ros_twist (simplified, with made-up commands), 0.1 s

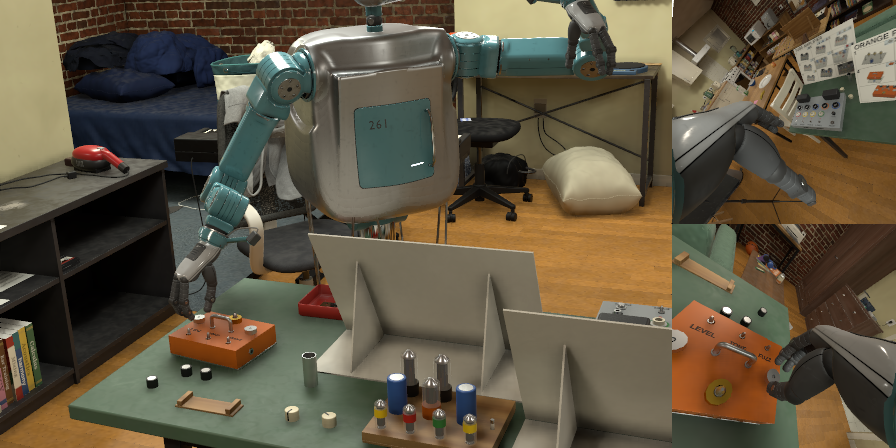R 277 -546 76, -1 -1 -100, 27 -96 1, 28, tips 16 26 124, 24 69 126, 6 69 125. L 415 315 492, 0 0 -100, -100 0 0, 96, tips 15 12 123, 21 -106 124, 4 -106 125. Base. Camera 1996 -953 807, -88 37 -31, 41 91 -6

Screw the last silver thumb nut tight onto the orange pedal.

right_twist: {linear: {x: 0.000, y: 0.000, z: 0.000}, angular: {x: 0.01, y: 0.03, z: 2.06}}
right_gripper: {position: 0.029}
right_thumb: {thumb_x: 0.000, thumb_y: 0.000, thumb_z: 0.000}
right_index: {index_x: 0.000, index_y: 0.000, index_z: 0.000}
right_middle: {middle_x: 0.000, middle_y: 0.000, middle_z: 0.000}
left_twist: {linear: {x: 0.000, y: 0.000, z: 0.000}, angular: {x: 0.00, y: 0.00, z: 0.00}}
left_gripper: {position: 0.096}
left_thumb: {thumb_x: 0.000, thumb_y: 0.000, thumb_z: 0.000}
left_index: {index_x: 0.000, index_y: 0.000, index_z: 0.000}
left_middle: {middle_x: 0.000, middle_y: 0.000, middle_z: 0.000}
cmd_vel: {linear: {x: 0.000, y: 0.000}, angular: {z: 0.00}}
